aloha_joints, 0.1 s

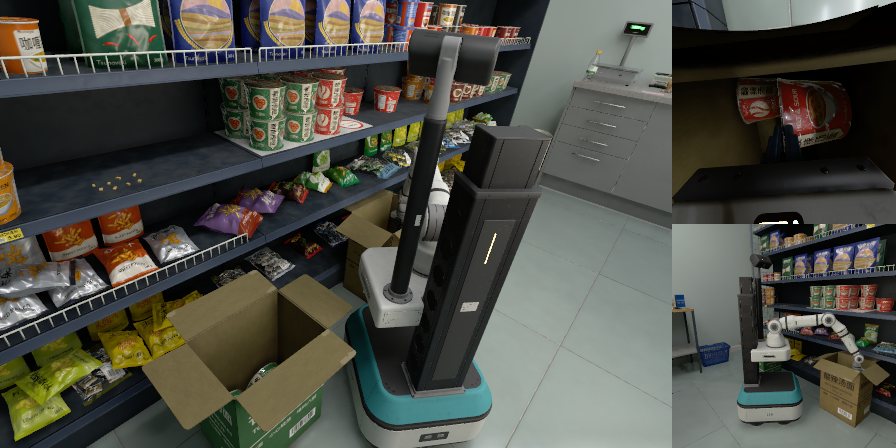R joints 13 77 70 1 33 39, 678 -134 290, 0 1 -100, -79 -61 -1, 3. Torso joints 176. Base. Camera -870 520 1330, 84 -17 -52, -16 -98 8
[0.218, 1.336, 1.225, 0.021, 0.580, 0.680, 0.03, 0.176, 0.000, 0.000, 0.000]

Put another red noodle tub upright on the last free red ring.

[0.231, 1.194, 1.359, 0.127, 0.546, 0.577, 0.00, 0.176, 0.000, 0.000, 0.000]
